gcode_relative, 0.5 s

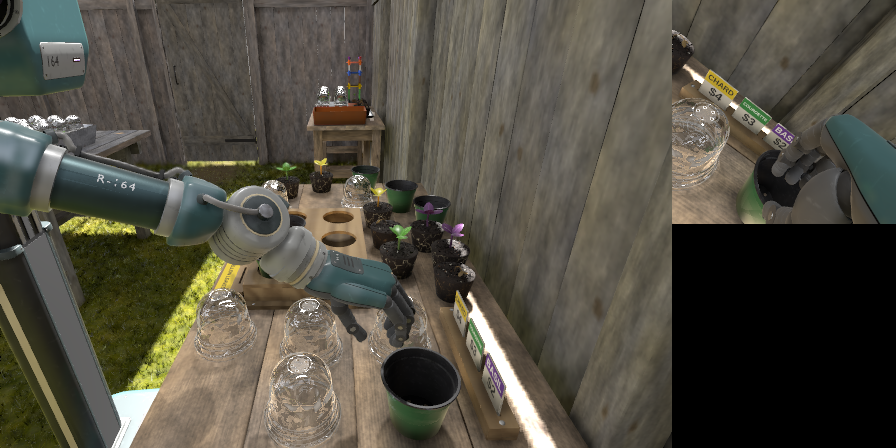R 611 -379 132, 23 1 -97, 97 -2 23, 24, tips 15 27 124, 21 66 126, 4 67 125, -13 67 122, -28 69 110. Base. Camera 526 -764 470, 8 90 -43, 100 -9 -1

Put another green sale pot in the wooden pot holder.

G91 G1 X12.6 Y-20.6 Z-12.1 A0.2 B0.0 C0.5 S24.0
